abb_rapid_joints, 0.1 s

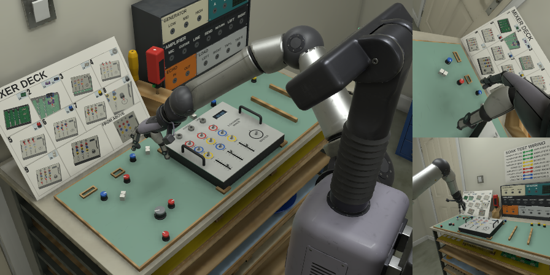R joints 133 29 26 96 -84 -24 51, 588 -146 121, 0 0 -100, 99 16 0, 78, tips 14 -8 104, 18 86 105, 5 80 106, -8 34 55. Torso joints 728. Base. Camera -58 597 970, 42 -65 -64, -84 -54 0
MoveAbsJ [132.9,29.1,25.5,96.2,-83.9,-23.7,50.7], vmax, fine, tool0;
g_MoveTo 78.4;
Set_thumb [13.8,-8.1,103.9];
Set_index [18.2,86.2,105.2];
Set_middle [5.0,79.7,105.8];
Set_ring [-8.3,34.1,55.2];
Set_torso [727.6];
Set_base [0.0,0.0,0.0];

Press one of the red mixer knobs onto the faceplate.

g_MoveTo 80.6;
Set_thumb [12.7,-11.1,103.7];
Set_index [19.8,88.7,104.0];
Set_middle [5.4,89.3,105.3];
Set_ring [-8.2,34.0,54.9];
Set_base [0.1,-0.2,0.0];
